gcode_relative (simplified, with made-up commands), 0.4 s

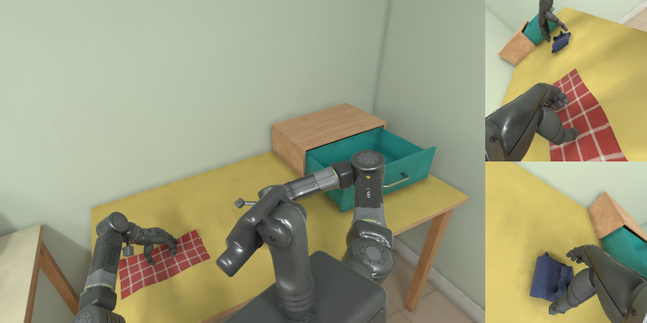R 465 -277 56, 0 0 -100, 77 -64 0, 96, tips 15 -12 123, 21 106 124, 4 106 126, -13 106 121, -28 103 103. L 603 86 31, -1 -1 -100, 13 99 -1, 54, tips 15 -12 124, 21 -81 125, 4 -81 126, -13 -81 122, -27 -83 110. Base. Camera -172 232 857, 70 -46 -54, -60 -80 -9

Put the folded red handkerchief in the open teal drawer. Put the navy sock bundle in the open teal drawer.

T1 G91 G1 X-0.5 Y-0.5 Z-31.9 A0.0 B0.0 C0.0 S69.1
T1 M100 (thumb) 0.0 19.2 1.7
T1 M100 (index) 0.0 -18.5 1.0
T1 M100 (middle) 0.0 -14.0 0.0
T1 M100 (ring) 0.0 -17.7 0.1
T1 M100 (little) 0.4 -15.1 6.4
T2 G91 G1 X2.3 Y0.9 Z-15.9 A0.0 B0.0 C0.0 S54.0
